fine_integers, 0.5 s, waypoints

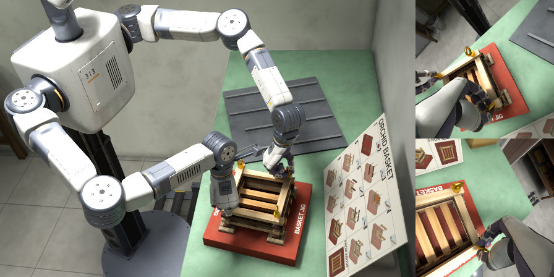R 525 -46 175, -35 31 -88, 56 -69 -46, 9, tips 15 35 124, 23 55 124, 6 62 126, -10 40 63, -21 39 57. L 641 126 175, 45 12 -88, 81 36 47, 7, tips 15 -35 124, 24 -60 125, 6 -55 123, -10 -40 64, -21 -39 58. Base. Camera 968 -680 1198, -43 57 -70, 86 49 -12
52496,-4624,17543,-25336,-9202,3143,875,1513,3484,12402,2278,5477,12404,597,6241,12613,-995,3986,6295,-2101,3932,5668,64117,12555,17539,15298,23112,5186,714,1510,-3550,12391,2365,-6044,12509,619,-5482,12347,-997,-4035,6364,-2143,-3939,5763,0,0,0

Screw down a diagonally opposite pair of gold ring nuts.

52479,-4904,17487,-26513,-499,1035,0,1621,4773,12030,2287,5178,12319,549,5311,12236,-992,3984,5913,-2080,3940,5279,63729,12718,17445,21421,16418,3280,0,1620,-4761,12012,2241,-5227,12305,619,-5228,12217,-991,-4032,5899,-2088,-3965,5427,-2,5,0
